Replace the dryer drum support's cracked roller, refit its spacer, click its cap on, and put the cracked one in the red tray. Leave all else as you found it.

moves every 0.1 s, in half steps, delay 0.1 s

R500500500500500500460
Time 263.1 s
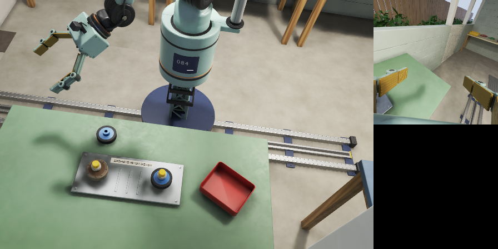C554 R400721451426554460450496587176e485563513

R508504491502500499460
R520512475506498498460
R536524453509496495460
R553534436512496492460
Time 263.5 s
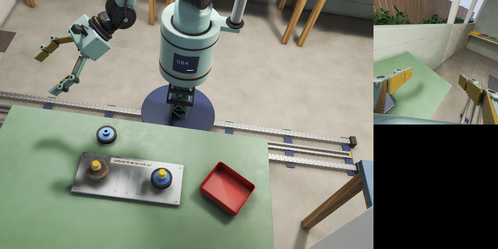C554 R404723446427556461449494586139e487564510

R564538424514496488460
R568540417512496487460
R567542416511494485460
R569542414510494484460
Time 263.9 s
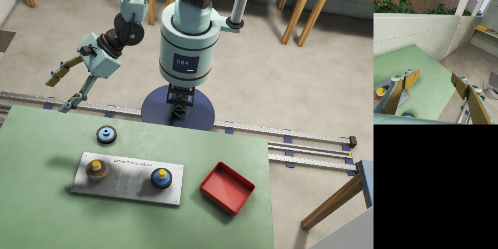C554 R416731432431564465447490584101e493566501

R570540416508494482460
R570540416506492482467
R567542413504492480500
R567542416503494479500
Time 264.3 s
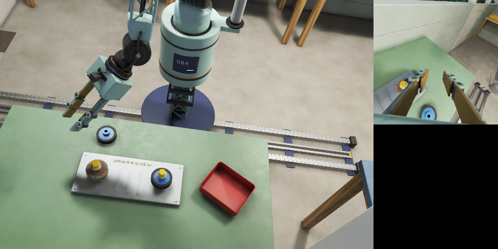C554 R433741412441574468443491582047e500572488

R567542416502494477500
R566542417499494477500
R555542429499494480500
R541544446498494483500
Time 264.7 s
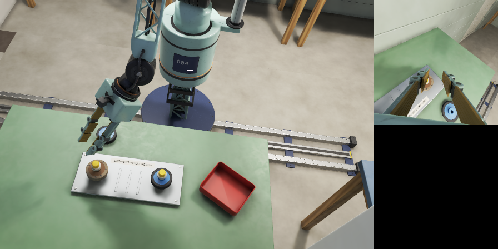C554 R445749397451581468441496581047e503577480

R522536468498496489500
R508524488499496493500
R500510497
hold
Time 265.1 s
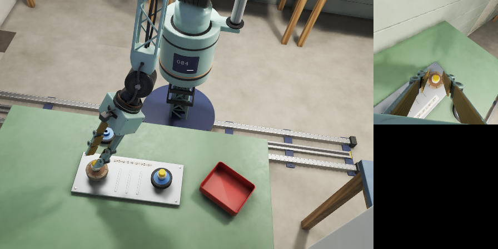C554 R450756391457584468440499580047e502582474

hold
hold
R498502501
R496514501
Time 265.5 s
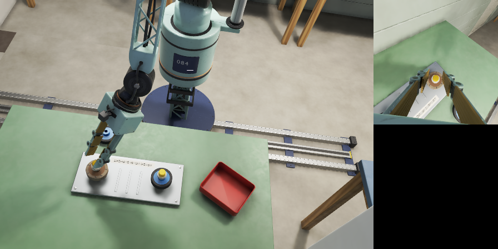C554 R449756391458584467439500579047e502582474

R493528501
R493538501
R497538503500500500490
R500530500
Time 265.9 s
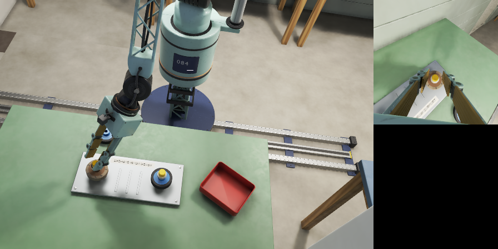C554 R448762392458585467439500579047e500585471

R500518500
R501508502
hold
R500500500
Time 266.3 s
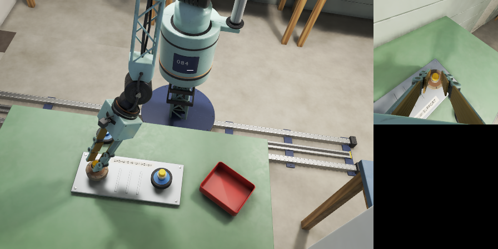C554 R448766392458584467439500579037e499588468

R500500500500500500476
hold
R500500500
hold
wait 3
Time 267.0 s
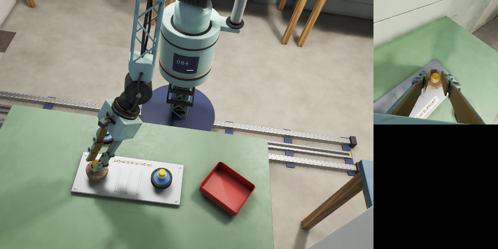C554 R448766392458584467439500579033e499588468

hold
hold
hold
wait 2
R500482500
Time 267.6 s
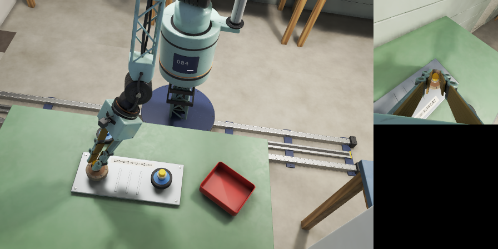C554 R448766392458584467439500579023e499588468

R498464501
R491452502
R479466500
R454496502
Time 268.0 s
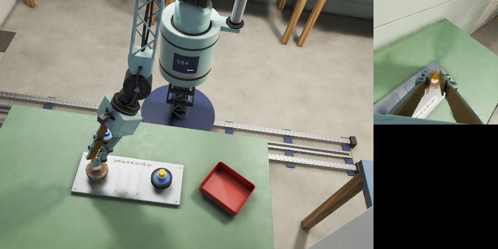C554 R447759392458584467439500579023e500583473

R429524506
R407548506
R403558507
R406564507498502501500
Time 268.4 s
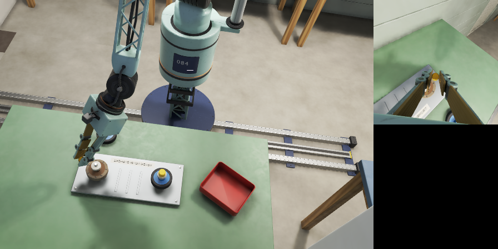C554 R432765393458585468439500579023e486590470

R416570507
R443572504
R469568501
R490550501
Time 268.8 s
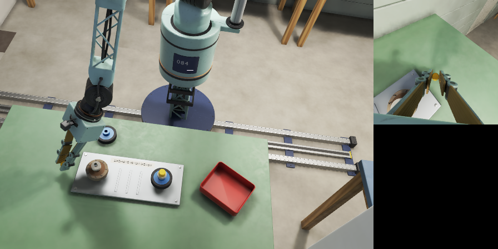C554 R417778394458585468440500580023e476599466

R498530501
R503510500
hold
hold
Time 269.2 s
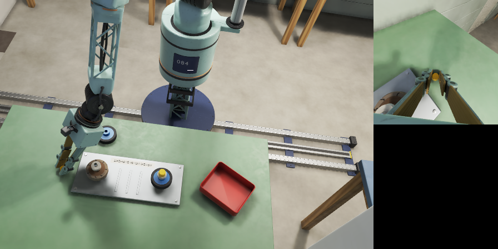C554 R416785394457584468440500580023e473605462

R500502500500500500515
hold
hold
hold
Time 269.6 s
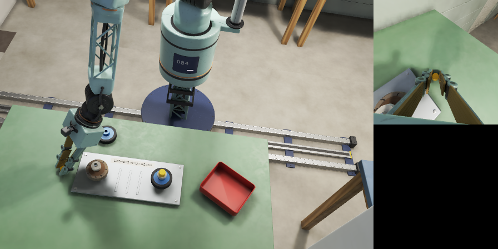C554 R416785394457584468440500580029e473605462

hold
hold
R500496500500500500540
R500480500500500500540
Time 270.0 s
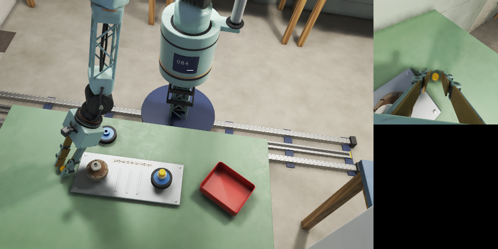C554 R416785394457584468440500580038e473605462

R503458500500500500540
R513430500500498500540
R526412499502498499528
R547412496502498499500
